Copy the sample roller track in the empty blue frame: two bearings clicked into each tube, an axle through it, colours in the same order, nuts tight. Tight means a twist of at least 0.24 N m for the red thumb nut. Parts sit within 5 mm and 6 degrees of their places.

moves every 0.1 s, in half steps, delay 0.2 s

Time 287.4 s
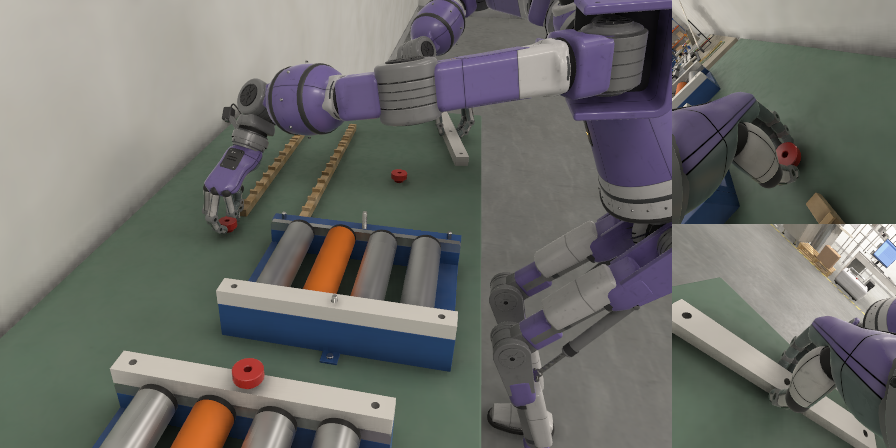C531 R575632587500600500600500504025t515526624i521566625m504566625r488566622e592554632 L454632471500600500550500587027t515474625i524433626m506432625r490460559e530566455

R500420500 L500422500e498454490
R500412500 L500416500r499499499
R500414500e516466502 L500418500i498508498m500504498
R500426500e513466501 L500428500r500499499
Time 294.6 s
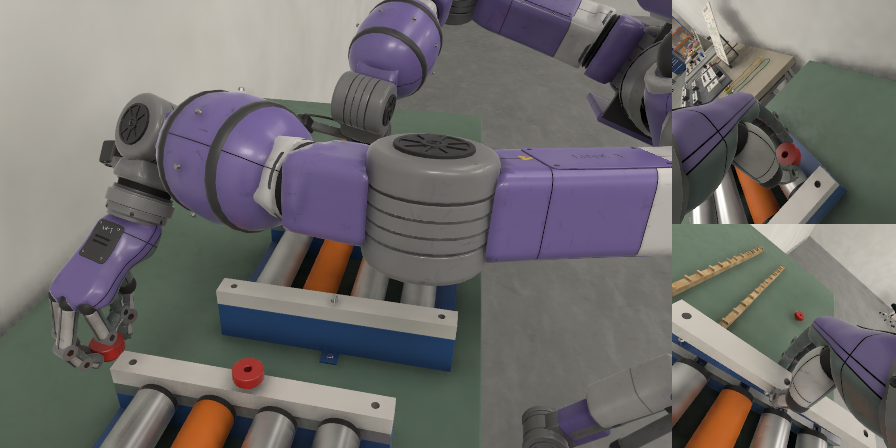C531 R514610451500600501521499598025t515526624i521566625m504566625r488565622e548533481 L445604359500600500550500587027t515474624i523433626m507432625r490457556e521552339

hold
R501498502498498501500
R499500503
R500502504500496500500
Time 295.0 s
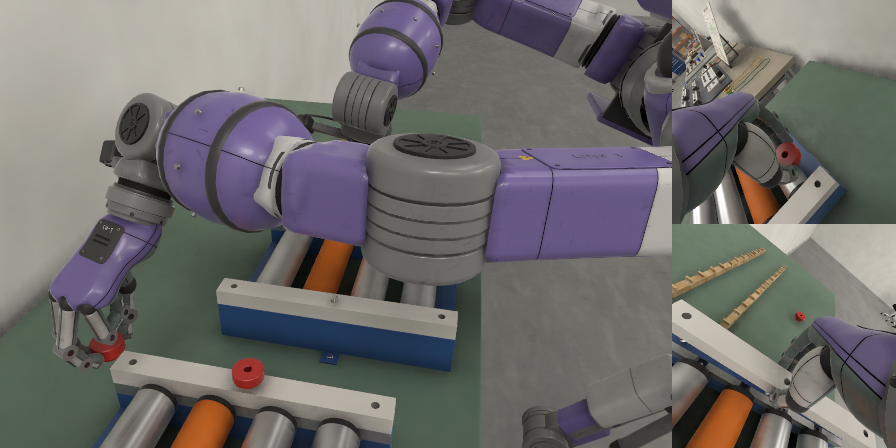C531 R514609452500600500520500598025t515526624i521566625m504566625r488565622e549532481 L445604359500600500550500587027t515474624i523433626m507432625r490457556e521552339

R502502504500496500500
R501502502
R500504500
R500508500
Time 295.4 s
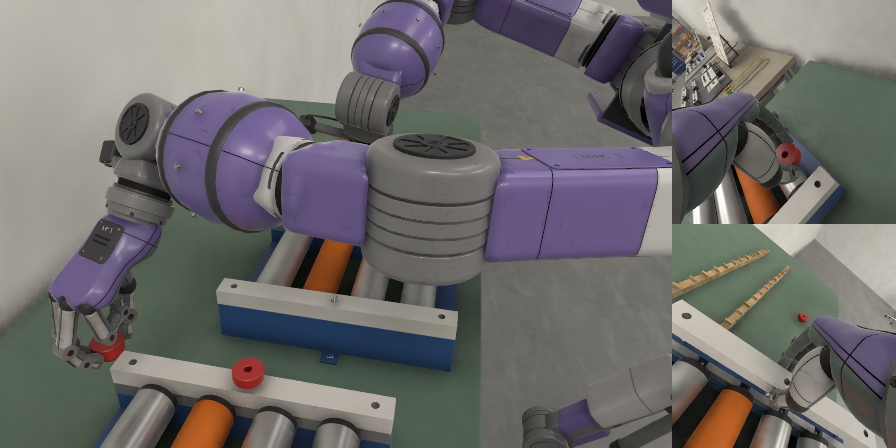C531 R514610452500600500518500598025t515526624i521566625m504566625r488565622e549532482 L445604359500600500550500587027t515474624i523433626m507432625r490457556e521552339

R500508500
R500510500
R502514499
R501516497
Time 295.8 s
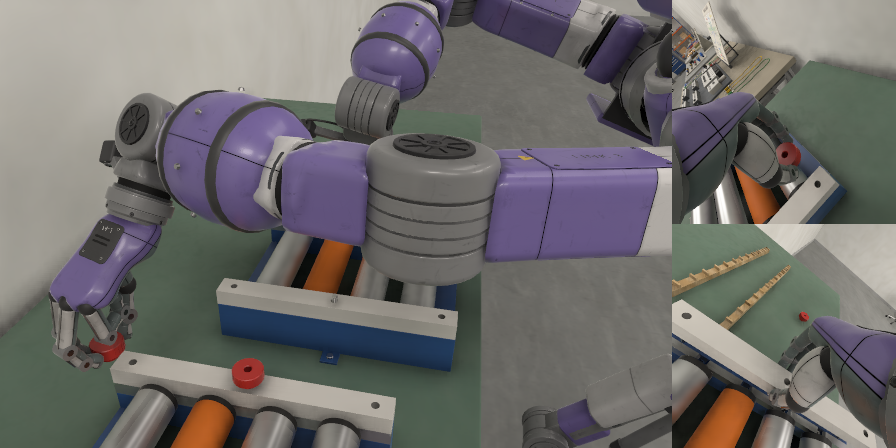C531 R514612452500600500518500598025t515526624i521566625m504566625r488565622e549534482 L445604359500600500550500587027t515474624i523433626m507432625r490457556e521552339

R499514498
hold
hold
hold
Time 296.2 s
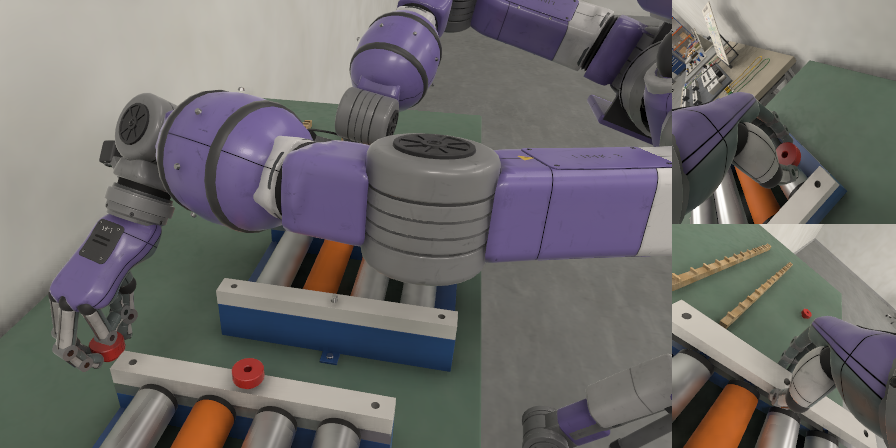C531 R514615452500600500518500598025t515526624i521566625m504566625r488565622e548535481 L445604359500600500550500587027t515474624i523433626m507432625r490457556e521552339

R500500500
R500502500
R500504500
R500504500
R500504500
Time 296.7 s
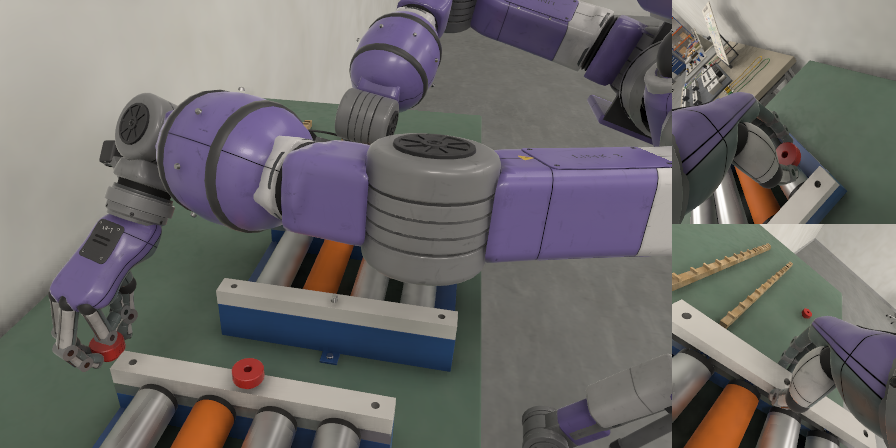C531 R514615452500600500518500598025t515526624i521566625m504566625r488565622e548536481 L445604359500600500550500587027t515474624i523433626m507432625r490457556e521552339

R500506500
R500508500
R500510500
R500508500
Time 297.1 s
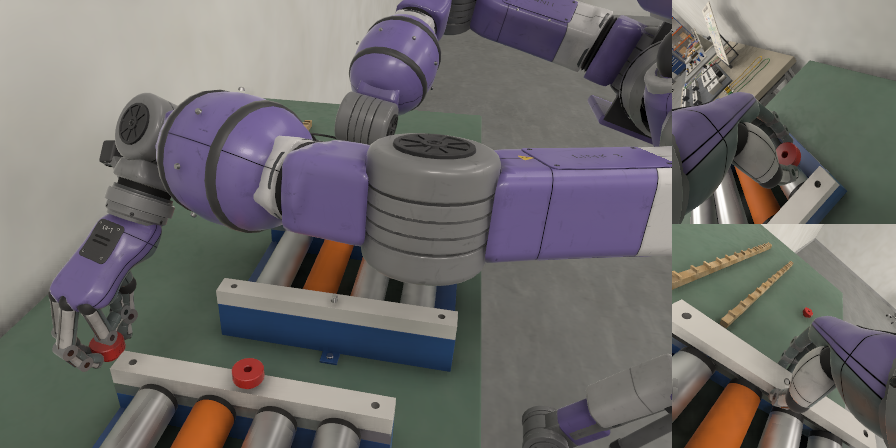C531 R514617452500600500518500598025t515526624i521566625m504566625r488565622e547537481 L445604359500600500550500587027t515474624i523433626m507432625r490457556e521552339

R500506500
hold
hold
R500502500t499514496i500493498m500497499r500497499
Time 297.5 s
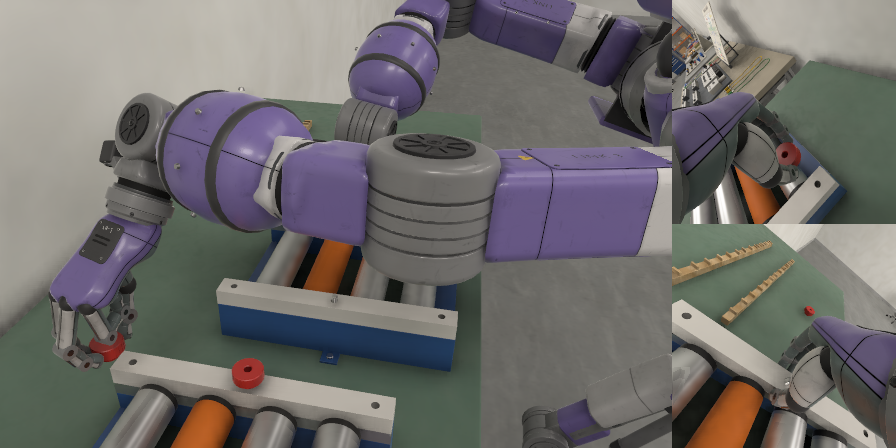C531 R514619452500600500518500598025t515526624i521566625m504566625r488565622e547538481 L445604359500600500550500587027t515474624i523433626m507432625r490457556e521552339

Rt500505499i500498500m500499500r500499500
Rt500499500i500501500m500501500r500501500
Rt500499500i500501500m500501500r500502500
Rt500498500i500502500m500502500r500502500
Rt500498500i500502500m500503500r500503500
Rt500495500i500506500m500506500r500507500
Rr500507500
Rt500497500m500504500
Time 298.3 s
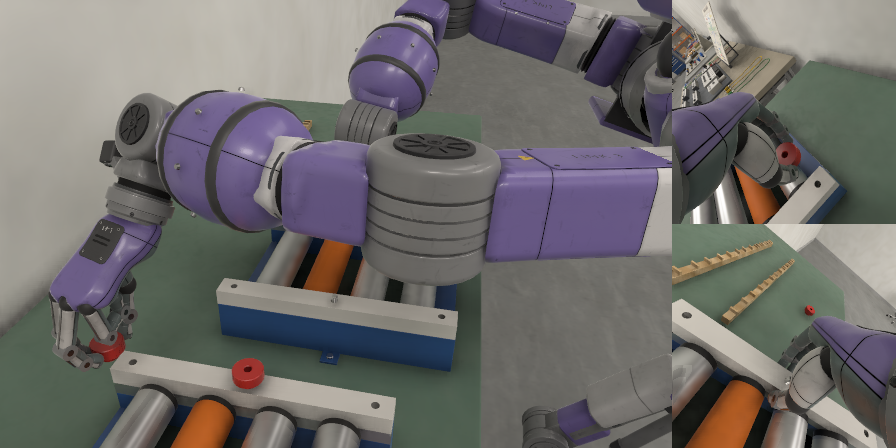C531 R514619452500600500518500598032t515523624i521569626m504570625r487569622e547538481 L445604359500600500550500587027t515474624i523433626m507432625r490457556e521552339

hold
R500496500
R500480500 Lt502487497m500503500
R501462502
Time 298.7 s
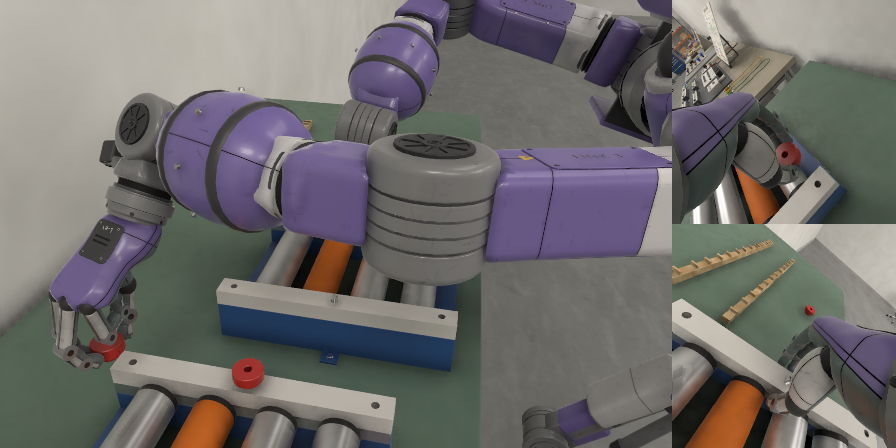C531 R514619452500600500518500598040t515519624i521574626m504574625r487575622e547538481 L445604359500600500550500587027t515474624i523433626m507432625r490457556e521552339

R501450502r500500499
R500450500
R500468500
R500490500
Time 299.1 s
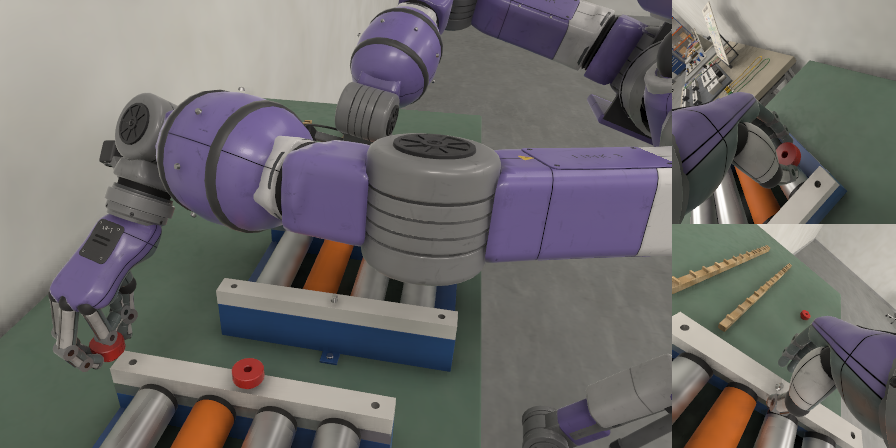C531 R514612452499600500518500598040t515519624i521574626m504575625r487575622e549534482 L445604359500600500550500587027t515474624i523433626m507432625r490457556e521552339

hold
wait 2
Rt500497501i500505501m500502500r500499500
Rt500487502i501515502m500510501r500488495
Rt500477500i502523500m501521501r502469475
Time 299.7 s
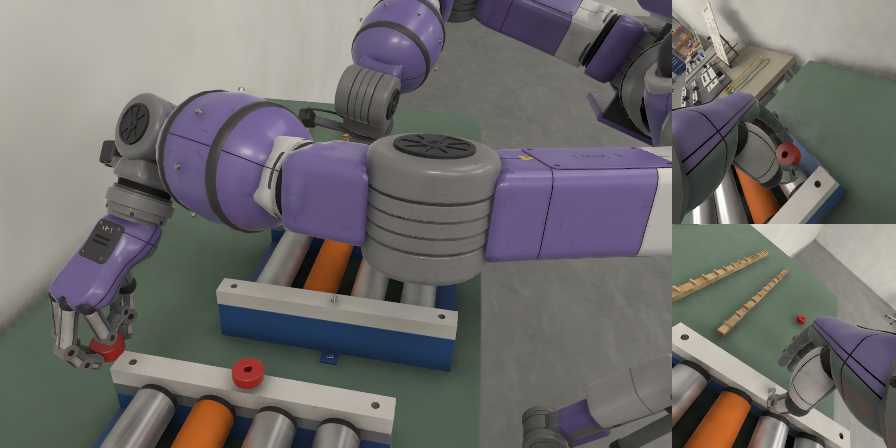C531 R514608452500600500518500598040t515519624i521574626m504575625r487575621e549532482 L445604359500600500550500587027t515474624i523433626m507432625r490457556e521552339

Rt500474498i502522498m502526500r503467455
Rt500481497i502516497m502521499r503482458
Ri501509498r501495475
Rr500501489
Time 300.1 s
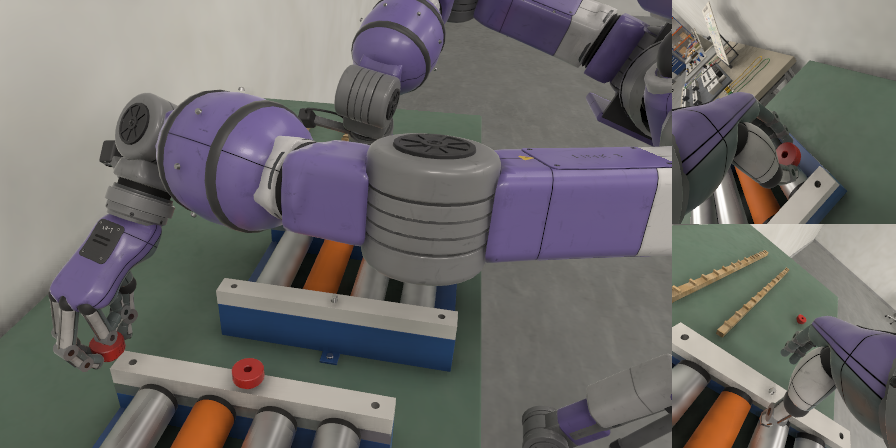C531 R514608452500600500518500598091t515493624i523600626m505599627r490540585e549532482 L445604359500600500550500587027t515474624i523433626m507432625r490457556e521552339

Rr500500494
R502500504500498500500t500502500i500495501m500498499 L503498503
R510506528500490500500t500508501i500489501m500492499 L523490514502500499500
R519512559500478500500t500513502i500488501m500489500e533490551 L546480531503500497500
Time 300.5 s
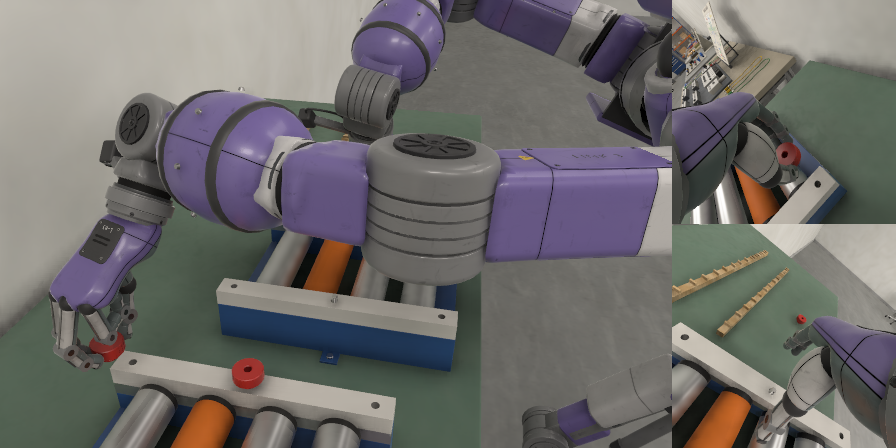C531 R514608452500600500518500598096t515488623i524606624m506606626r490540567e550532483 L445604359500600500550500587027t515474624i523433626m507432625r490457556e521551339

R528516588500468500500t500515501i500489500m500487500 L569472545505502496500
R534520605500462500500t500513500i500489500m500487500 L583470554504502494500
R536524611500460500500t500510500i500489500m500488500 L590472560504500494500e507474486
R536524611500460500500t500511500i500489500m500488500e606546612 L594474563504500494500e507450495
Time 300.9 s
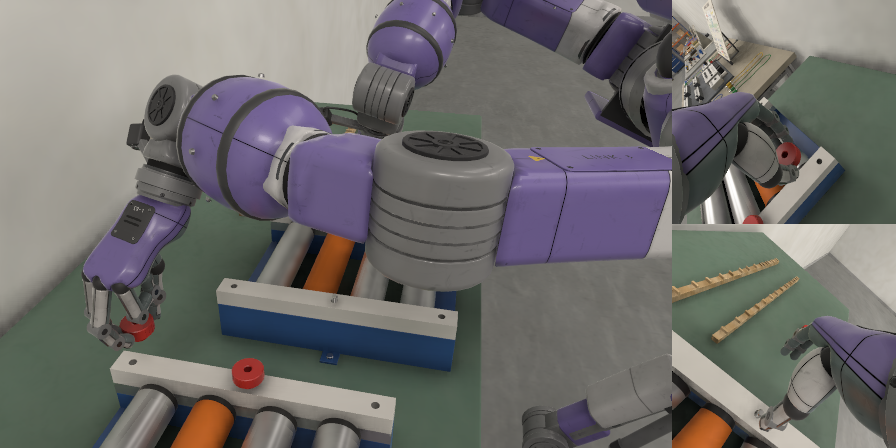C531 R518610464499600500503500600078t515500625i523592626m506594625r490540566e556531493 L454600365501600503550497586027t515474624i523433626m507432625r490456556e522549334

R536522611500460500500t500504500i500500499m500499500e625574610 L596482562e509436507
R537524614500460500500t501509499i500498499m500497499r500500498e645584597 L600490562500502496500e510430519
R536524615500460500500t500501500i500497500m500496500r500501500e655574574 L602498561e510434528
R535524613502460499500t500502500m500495500r500500501e655566548 L598512558497502499500t503487497m500504498e504456535
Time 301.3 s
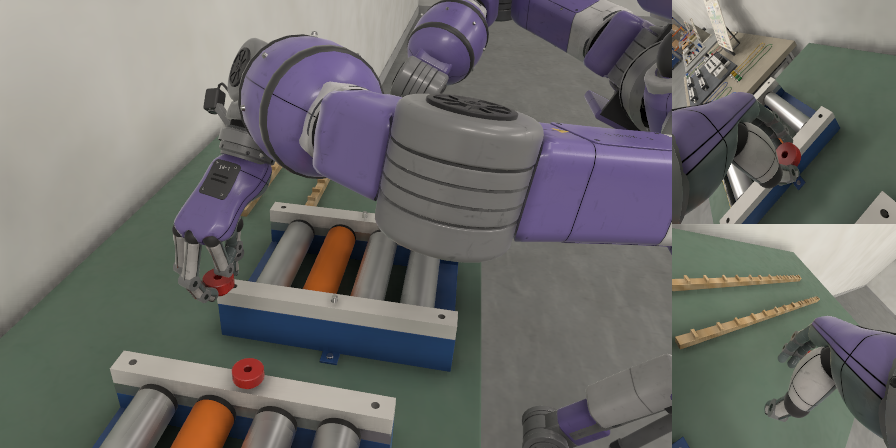C531 R526615488500600499472501596053t515513625i523580625m506581625r490540566e579539516 L474595378503600505551494586027t515474624i523433626m507432625r490456556e524540333

R533520603503464501500t500503500i500498500m500499500r500500501 L585524551496502502500e502466545
R529518594501468502500t500512498i500495499m500496499r500500497 L572532543494502502500e498480546
R523516575500474500500t500502500i500499500m500499500r500500499 L557532532494500502500e494498542
R515512552500482500500t500496501i500501501m500500501r500500501 L540526522496500502500
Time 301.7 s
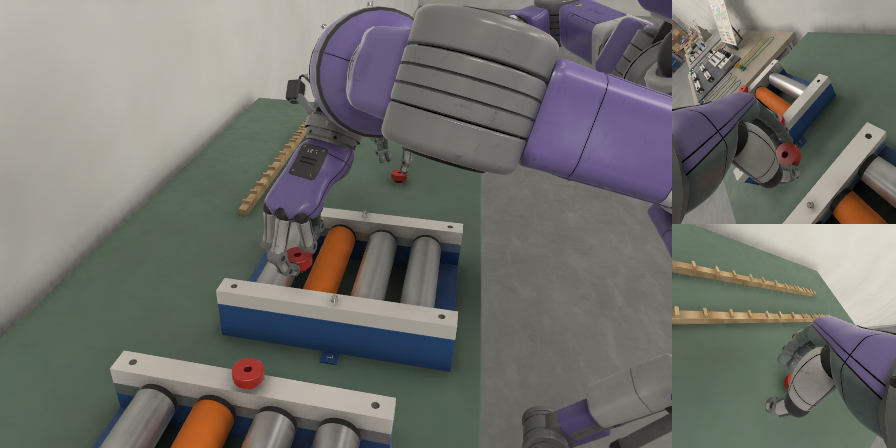C531 R533620512500600500445501584047t515516624i523577625m506578625r490540566e611554528 L495597390502600503552496585027t516474625i523433626m506432625r490456556e525529340

R507506527501490502500t500493501i500502501r500500502 L520516511498500501500
hold
hold
R500500500 L500500500
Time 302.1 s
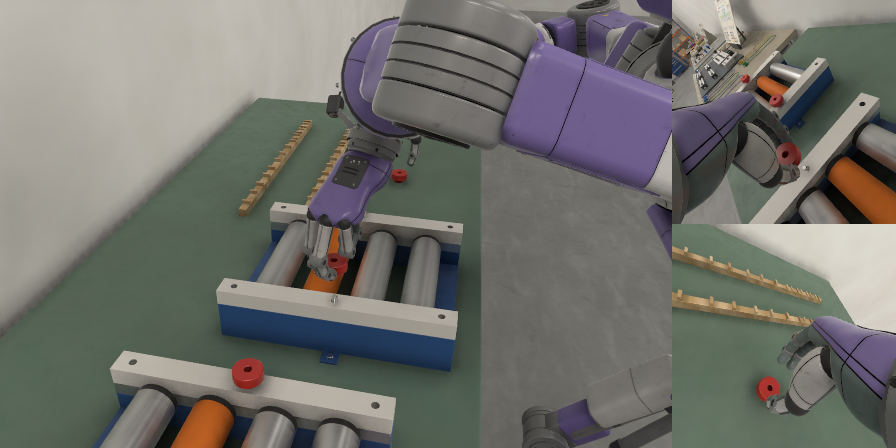C531 R537623525500600500433500574045t515517625i524577626m506577625r490540566e625558527 L504602395500600500553500585027t516474625i523433626m506432625r490456556e524530347

Lt501487497i499509497m500503499
R500508500
R500518500
R500528500
